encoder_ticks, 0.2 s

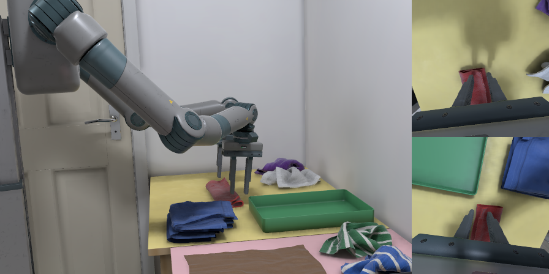R joints 40 12 -47 73 40 -99 -40, 612 -101 814, -10 2 -99, -98 18 11, 36. L joints 38 -1 -23 62 14 -104 -80, 651 116 814, -11 2 -99, 98 -18 -11, 36. Torso joints 866. Base. Camera 7 -1509 1267, 33 93 -17, 94 -34 -5
2503,2181,1512,2877,2502,924,1595,36,2477,2041,1789,2756,2213,869,1138,36,866,0,0,2048

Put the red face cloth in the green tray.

2496,2202,1492,2948,2471,933,1594,44,2442,2051,1796,2849,2193,874,1184,44,867,0,0,2048
